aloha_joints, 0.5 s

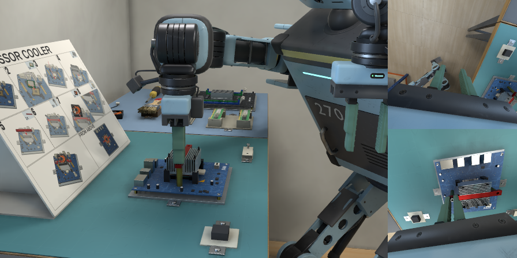R joints 131 -6 -87 52 94 -96 89, 593 58 76, -1 0 -100, -51 -86 0, 7. L joints 144 68 -83 123 111 -106 113, 400 313 149, -1 0 -100, 81 -59 0, 34. Torso joints 291. Base. Camera 911 749 348, -43 -86 -28, -89 45 1
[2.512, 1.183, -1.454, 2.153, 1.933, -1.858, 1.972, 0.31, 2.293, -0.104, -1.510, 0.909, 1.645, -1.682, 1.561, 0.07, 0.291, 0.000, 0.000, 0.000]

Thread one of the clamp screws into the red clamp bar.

[2.511, 1.184, -1.454, 2.155, 1.931, -1.856, 1.973, 0.31, 2.300, -0.102, -1.520, 0.904, 1.666, -1.675, 2.750, 0.00, 0.291, 0.000, 0.000, 0.000]
